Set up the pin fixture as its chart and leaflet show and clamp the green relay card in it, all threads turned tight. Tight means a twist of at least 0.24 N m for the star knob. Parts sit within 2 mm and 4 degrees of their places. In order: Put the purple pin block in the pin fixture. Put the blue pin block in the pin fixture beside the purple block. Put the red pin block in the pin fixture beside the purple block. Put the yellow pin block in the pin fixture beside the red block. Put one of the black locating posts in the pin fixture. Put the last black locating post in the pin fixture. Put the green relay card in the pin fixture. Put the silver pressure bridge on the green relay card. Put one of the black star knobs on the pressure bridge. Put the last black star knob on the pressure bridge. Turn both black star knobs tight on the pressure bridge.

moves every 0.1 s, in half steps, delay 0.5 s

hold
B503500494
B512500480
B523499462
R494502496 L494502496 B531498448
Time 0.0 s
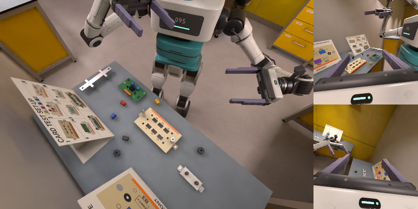C562 R499574353563518424428477435128e413623410 L571621335401511506505490599128e646653395

B534498442
B532499445
B526499456
B516500474
hold
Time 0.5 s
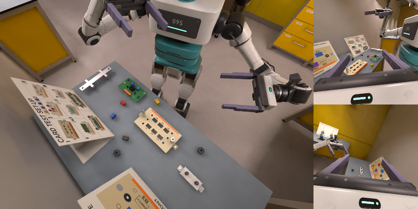C562 R486574350554518418421476443128e407623415 L556621324402511516515490598128e637653376

R506498502 L506498502
hold
hold
hold
hold
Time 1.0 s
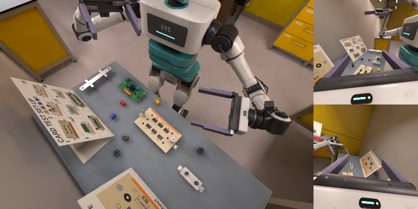C562 R468574346543518411414477454128e399623422 L534621312405511530529490595128e622653351

hold
hold
hold
B500500505
B501500515
B501500527
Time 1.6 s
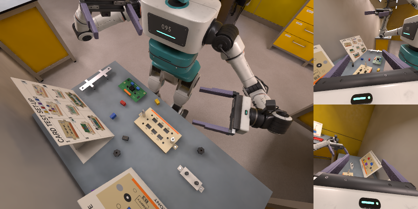C562 R469574347543518412415476454128e400623421 L536621312405511529528490595128e622653352

R502500498 L502500498 B502500539
L502500500 B502500550
L502500500 B503500559
B503500566
B504500571
R502500500 B504500574
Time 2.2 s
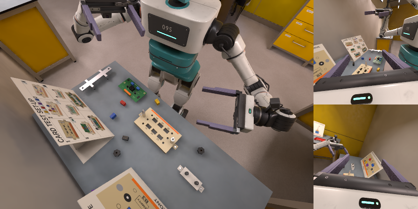C562 R473574344547518413417477450128e400623416 L540621312404511525524490597128e625653356

B504501576
L500500502 B504501576
L502500502 B503500573
L500500500500500500500 B503500568
B503500561
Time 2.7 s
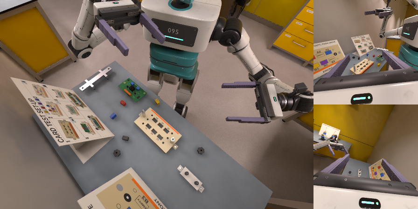C562 R496573331568518428432477430128e408623378 L569621318401511500498490599128e641653385

B503500553
B502500543
R498500500 L498500500 B502500532
B501500520
L498500498
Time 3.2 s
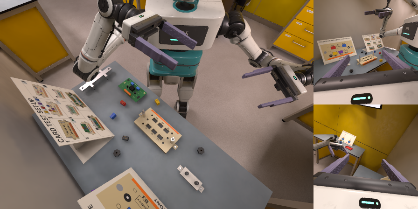C562 R523573325585518450454476414128e425623346 L597621332405511472471490595128e648653416

R496500500
hold
hold
L500500500
hold
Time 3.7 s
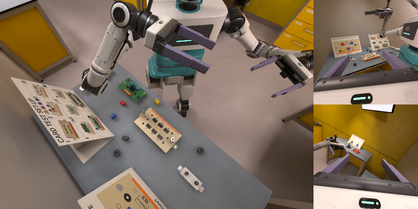C562 R536574324590518461465476409128e434623335 L609621341409511460459490591128e648653428

hold
R481518483504506508460
R461538465506512514460
R444554450507516520460
R432564442511520524500
R428570440513522524460
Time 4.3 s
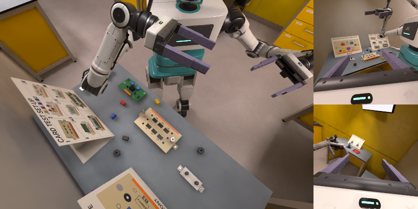C562 R535574324590518461465476409128e434623336 L608621341409511461460490591128e648653428

R428572440511522524460
R428572442511520522460
R426572444513522520477
R426572446513522520500
R428572446511522520500
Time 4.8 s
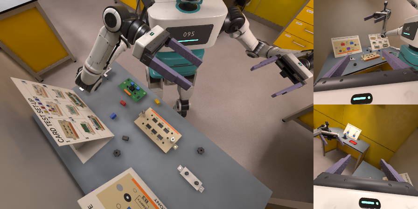C562 R522586312580535451457477413094e423624343 L608621341409511461459490591128e648653428

R426570446511524518500
R424570446513524516500
R424568448514526514500
R422568448512528514500
R422566448512528514500
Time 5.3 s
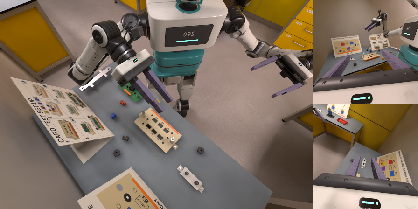C562 R502606297560555442445477420043e413625352 L608621341409511461459490591128e648653428

R420564447512530512500e498506506
R422564448514532510500e504512500
R424564448514530508500
R426566448514528506500
R430568446516528504500
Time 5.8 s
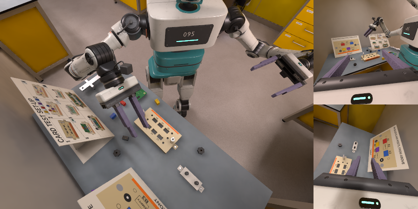C562 R481625282537569438430477432043e408626358 L608621341409511461459490591128e648653428

R434568444518528503500
R438568444518526501500
R444572442520524497500
R448572440520522495500
R450570438516522493500
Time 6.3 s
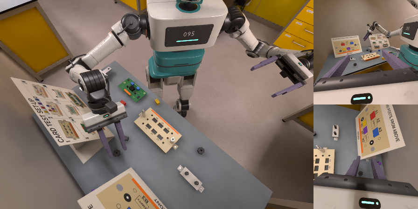C562 R461641269516579441417478448043e409628358 L608621341409511460459490591128e648653428

R454566439514520490500
R464552447508516492500
R475536455500512496500
R483524463496510496500
R487516470496508496500
